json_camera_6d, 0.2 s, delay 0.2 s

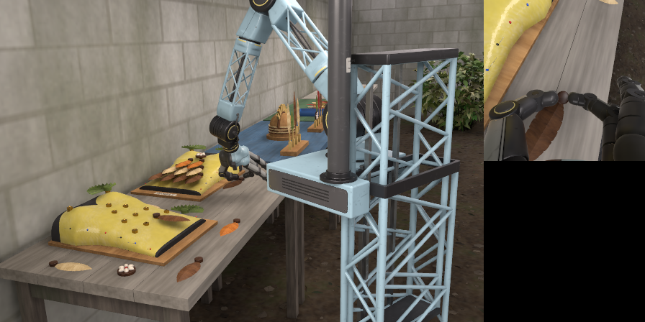R 0 64 1864, 22 65 73, 97 -17 -14, 16, tips 0 -23 158, 30 102 173, 0 16 161, -30 102 173. Base. Camera 1399, -4 -97 -25
{"arm": {"position": [0.000, 0.064, 1.864], "rotation": [-0.035, -0.743, 0.668, 0.975, -0.173, -0.141], "gripper": 0.016, "thumb": [0.000, -0.023, 0.158], "index": [0.030, 0.102, 0.173], "middle": [0.000, 0.016, 0.161], "ring": [-0.030, 0.102, 0.173]}, "base": [0.000, 0.000, 0.000]}

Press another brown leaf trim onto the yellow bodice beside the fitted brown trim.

{"arm": {"position": [-0.051, 0.077, 1.788], "rotation": [-0.295, -0.718, 0.631, 0.955, -0.250, 0.161], "gripper": 0.001, "thumb": [0.000, -0.009, 0.151], "index": [0.030, 0.098, 0.174], "middle": [0.000, -0.007, 0.146], "ring": [-0.030, 0.097, 0.175]}, "base": [0.000, 0.000, 0.000]}
